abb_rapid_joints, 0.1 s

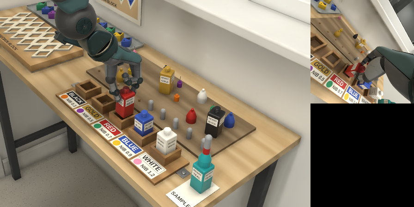R joints -2 48 117 -23 -10, 576 24 96, 2 -10 -99, 99 17 0, 16, tips 15 25 125, 15 69 125, 7 44 70. Torso joints 757. Camera 208 -632 606, 46 67 -58, 84 -53 6
MoveAbsJ [-1.7,48.3,117.5,-23.4,-10.1], vmax, fine, tool0;
g_MoveTo 16.1;
Set_thumb [15.4,25.2,124.7];
Set_index [15.4,69.0,125.2];
Set_middle [6.6,43.6,70.2];
Set_torso [757.3];

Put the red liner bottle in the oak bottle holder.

MoveAbsJ [-1.9,49.6,117.1,-24.3,-10.0], vmax, fine, tool0;
g_MoveTo 0.9;
Set_thumb [15.3,28.4,124.2];
Set_index [15.9,65.8,125.0];
Set_middle [6.5,43.5,70.5];
